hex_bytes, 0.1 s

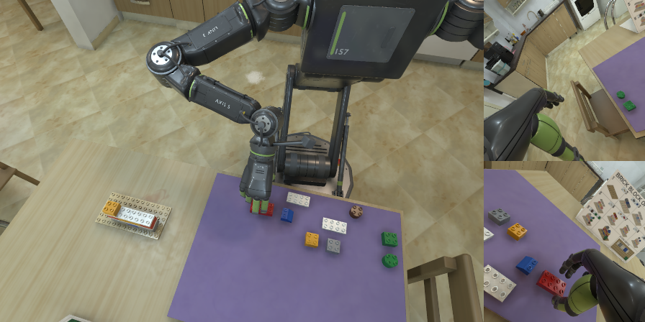R 48 675 305, 0 100 1, -20 1 -98, 39, tips 15 19 125, 24 74 125, 6 74 126, -10 40 65, -22 40 59. L 548 433 240, 0 100 0, 11 0 99, 96, tips 15 12 123, 21 -106 124, 4 -106 125, -13 -107 122, -28 -104 102. Base. Camera 738, -1 85 53, 100 1 0

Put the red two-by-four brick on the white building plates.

8058028118008008009718008008008008008008008008008008008008008008008008047FE800800800000800800800800800800800800800800800800800800800800800800
